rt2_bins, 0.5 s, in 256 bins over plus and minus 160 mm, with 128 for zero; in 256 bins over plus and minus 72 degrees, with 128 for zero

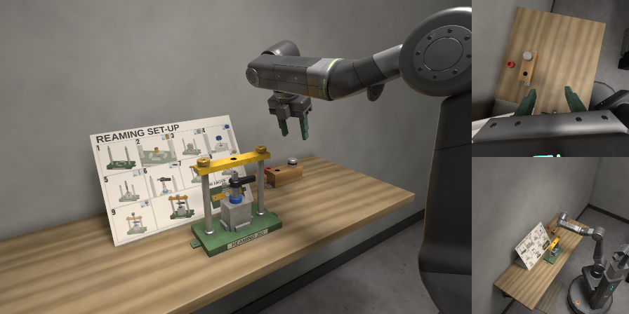R 471 309 227, 33 -17 -93, -46 -89 0, 57. Base. Camera -289 275 435, 90 26 -35, 26 -96 -4

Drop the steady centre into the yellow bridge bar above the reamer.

0 190 129 93 119 110 186 122 128 128 128
